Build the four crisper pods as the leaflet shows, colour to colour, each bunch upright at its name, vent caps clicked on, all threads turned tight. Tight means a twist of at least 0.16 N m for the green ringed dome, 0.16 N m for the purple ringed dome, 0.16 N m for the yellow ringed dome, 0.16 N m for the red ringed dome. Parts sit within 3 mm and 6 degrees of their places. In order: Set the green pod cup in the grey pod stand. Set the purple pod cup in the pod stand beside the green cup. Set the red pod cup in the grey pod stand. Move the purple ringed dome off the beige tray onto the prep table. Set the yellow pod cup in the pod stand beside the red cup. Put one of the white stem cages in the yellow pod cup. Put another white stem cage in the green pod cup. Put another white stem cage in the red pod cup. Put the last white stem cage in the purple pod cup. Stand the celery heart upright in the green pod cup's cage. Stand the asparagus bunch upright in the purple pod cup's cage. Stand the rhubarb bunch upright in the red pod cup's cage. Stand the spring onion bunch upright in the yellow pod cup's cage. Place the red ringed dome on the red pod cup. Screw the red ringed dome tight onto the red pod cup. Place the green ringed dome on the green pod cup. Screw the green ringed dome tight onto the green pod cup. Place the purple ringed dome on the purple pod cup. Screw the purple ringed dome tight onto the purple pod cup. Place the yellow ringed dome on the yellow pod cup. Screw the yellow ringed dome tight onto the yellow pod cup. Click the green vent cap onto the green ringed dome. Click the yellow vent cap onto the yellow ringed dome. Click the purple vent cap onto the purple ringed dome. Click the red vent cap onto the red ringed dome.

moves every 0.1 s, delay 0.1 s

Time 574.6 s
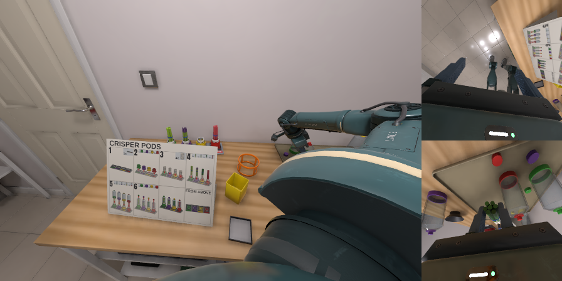C535 R606604380552585492515500599028e602538315 L382550273500600499575501566110e385506199 E459536

R454461509503511515500
R448468511504512517500
R443475512505513519500
R440481513506514520500
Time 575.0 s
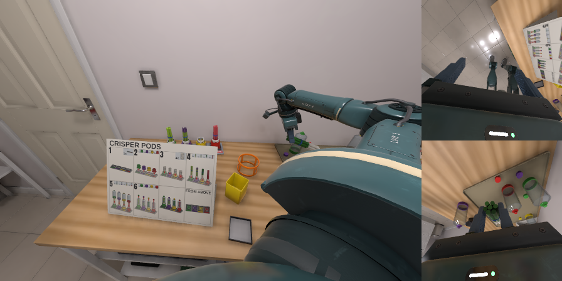C535 R586592384529595491531500595028e599540319 L382550273500600499575501566110e385506199 E459536

R438487514508515520500
R436491515510515520500
R436493516511515519500
R435494517512515519500
